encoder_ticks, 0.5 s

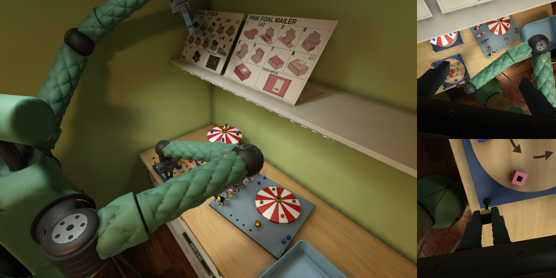R joints 92 20 -110 117 -98 72 20, 576 77 95, 0 0 -100, 98 -22 0, 16. L joints 131 22 -87 75 127 -95 18, 740 -28 833, 12 -33 -94, -71 -69 15, 110. Torso joints 732. Base. Camera 88 -685 968, 60 55 -58, 66 -75 -4
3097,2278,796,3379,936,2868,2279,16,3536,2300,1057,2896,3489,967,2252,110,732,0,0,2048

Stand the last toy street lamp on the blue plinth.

3089,2276,790,3374,926,2864,2280,0,3536,2300,1057,2896,3489,967,2252,110,732,0,0,2048
